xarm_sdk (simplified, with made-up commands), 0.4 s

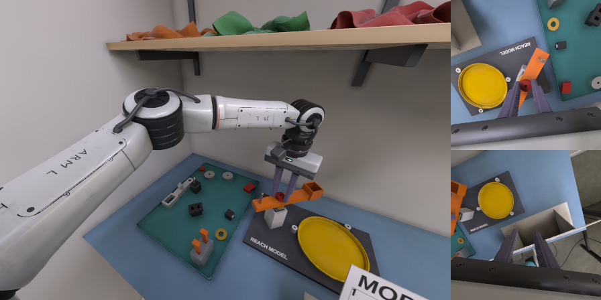R 335 -299 323, 0 0 -100, -65 -76 1, 40. L 517 -32 157, 0 0 -100, 35 94 0, 27. Base. Camera 155 29 530, 80 27 -54, 32 -95 0
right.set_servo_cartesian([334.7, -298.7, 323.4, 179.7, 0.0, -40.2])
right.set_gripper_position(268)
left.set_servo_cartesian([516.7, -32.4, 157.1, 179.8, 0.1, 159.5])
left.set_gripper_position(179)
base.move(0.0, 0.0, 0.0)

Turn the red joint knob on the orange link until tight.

right.set_servo_cartesian([334.2, -298.5, 323.3, 179.7, 0.0, -40.2])
left.set_servo_cartesian([516.7, -32.3, 157.0, 179.8, 0.1, 109.0])
left.set_gripper_position(128)
base.move(-0.1, 0.0, 0.0)
